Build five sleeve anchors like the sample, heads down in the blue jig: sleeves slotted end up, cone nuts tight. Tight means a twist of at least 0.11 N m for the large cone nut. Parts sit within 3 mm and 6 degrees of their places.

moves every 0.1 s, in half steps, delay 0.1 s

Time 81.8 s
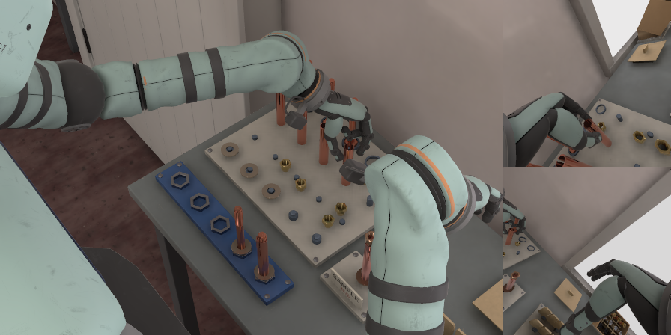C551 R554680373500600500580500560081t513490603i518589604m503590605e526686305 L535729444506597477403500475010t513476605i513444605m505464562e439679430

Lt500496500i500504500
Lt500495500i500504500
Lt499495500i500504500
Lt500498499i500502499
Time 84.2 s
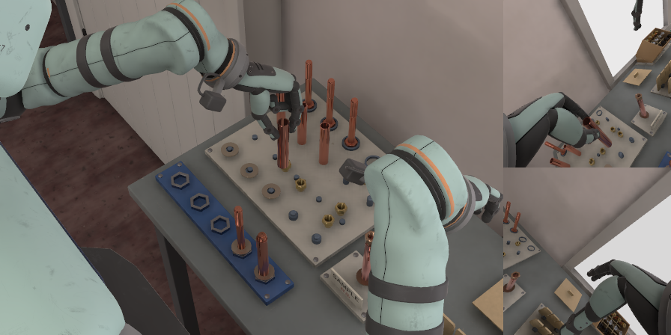C551 R554680373500600500580500560081t513490603i518589604m503590605e526686305 L507692423514597480409504459004t513471604i513448605m506462553e414680436

L431502447498494501500
L455512465498496501500
L480518484e477514479
L494516494e489510485
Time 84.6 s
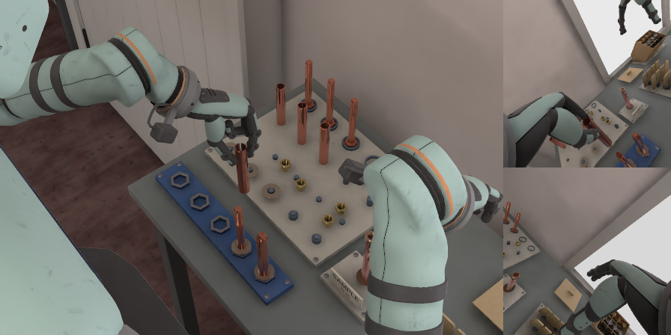C551 R554680373500600500580500560081t513490603i518589604m503590605e526686305 L494694414516597481411505455004t513471604i513448605m506462553e402683431

L498510497e496504493
Le498500497
L499500498
hold
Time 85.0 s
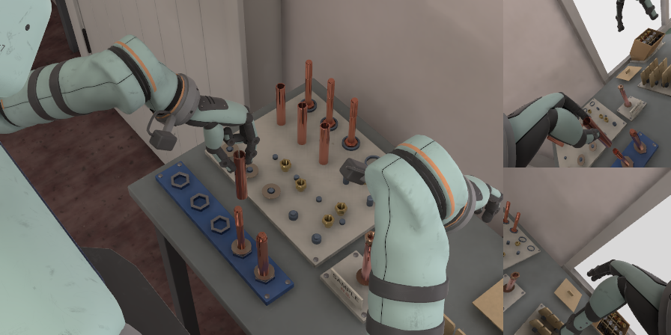C551 R554680373500600500580500560081t513490603i518589604m503590605e526686305 L494696414515597480411505455004t513471604i513448605m506462553e400684429

hold
hold
hold
L492504491
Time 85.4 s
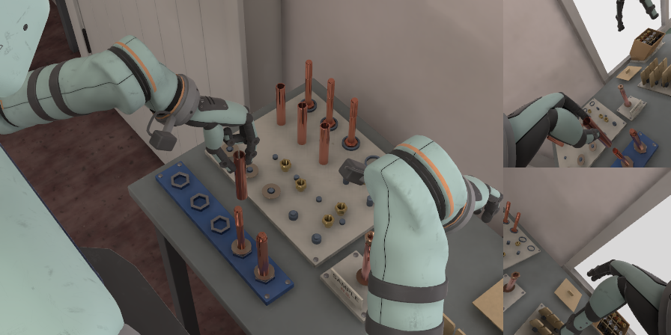C551 R554680373500600500580500560081t513490603i518589604m503590605e526686305 L494696414515597480411505455004t513471604i513448605m506462553e400684429

L486508487
L490510490
L495512496
L499512498
